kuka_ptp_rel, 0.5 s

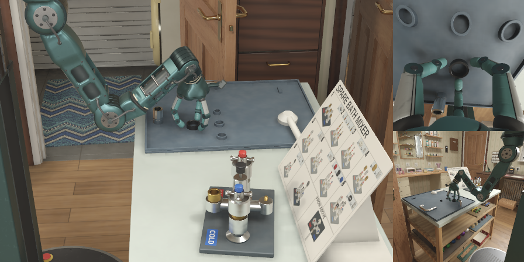R joints -7 19 113 37 -107 136, 461 114 26, 0 0 -100, -34 -94 0, 54, tips 0 -36 152, 30 18 153, -31 18 153. Torso joints 607. Base. Camera 468 -1632 956, 0 88 -48, 100 -1 -1

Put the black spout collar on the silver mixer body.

PTP_REL {A1 -0.01, A2 -0.05, A3 -0.06, A4 -0.03, A5 0.10, A6 -0.07}
GRIP(41.9)
SET_thumb({thumb_x 0.0, thumb_y 6.0, thumb_z 0.0})
SET_index({index_x -5.5, index_y -2.9, index_z -0.1})
SET_middle({middle_x 5.0, middle_y -3.6, middle_z -0.1})
